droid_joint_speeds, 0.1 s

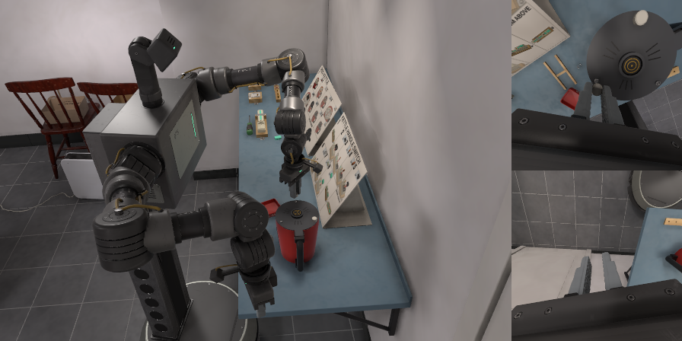R joints 134 61 -133 106 -82 18 100, 450 -485 341, -1 0 -100, -48 87 0, 19. L joints 103 9 -111 107 -69 7 -24, 468 71 226, 0 0 -100, -50 -86 0, 16. Torso joints 835. Base. Camera 623 -1080 1219, -19 77 -61, 98 19 -7

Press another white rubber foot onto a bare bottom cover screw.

[-0.02, -0.02, 0.00, -0.02, 0.01, 0.00, 0.00, 0.83, -0.01, 0.00, -0.01, -0.03, 0.01, 0.00, -0.02, 0.92, 0.000, 0.000, 0.000, 0.00]
